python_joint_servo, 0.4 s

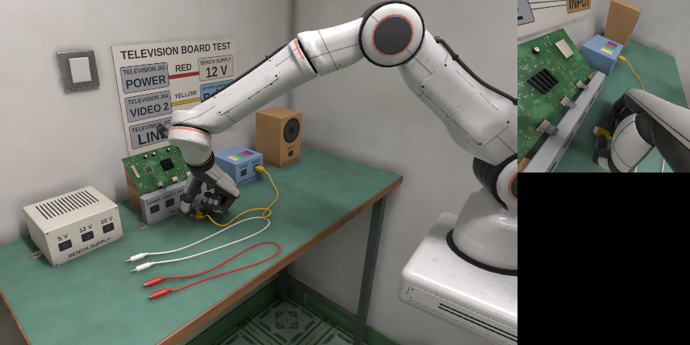R joints -30 42 81 -49 73 125, 692 246 7, 28 24 -93, -6 -96 -27, 4, tips 25 48 155, 26 82 156, 9 63 93, -14 60 82, -31 58 75. Torso joints 464. Base. Camera 45 789 508, 57 -71 -41, -78 -63 0
arm.servo_j([-0.521, 0.727, 1.422, -0.860, 1.271, 2.185])
arm.gripper.move(0.004)
arm.move_thumb(0.025, 0.048, 0.155)
arm.move_index(0.026, 0.082, 0.156)
arm.move_middle(0.009, 0.063, 0.093)
arm.move_ring(-0.014, 0.060, 0.082)
arm.move_little(-0.031, 0.058, 0.075)
torso.move(0.464)
base.move(0.000, 0.000, 0.000)

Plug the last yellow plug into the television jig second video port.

arm.servo_j([-0.517, 0.729, 1.427, -0.849, 1.259, 2.186])
arm.gripper.move(0.000)
arm.move_thumb(0.025, 0.051, 0.153)
arm.move_index(0.026, 0.081, 0.155)
arm.move_middle(0.009, 0.062, 0.095)
arm.move_ring(-0.014, 0.060, 0.083)
arm.move_little(-0.030, 0.058, 0.076)
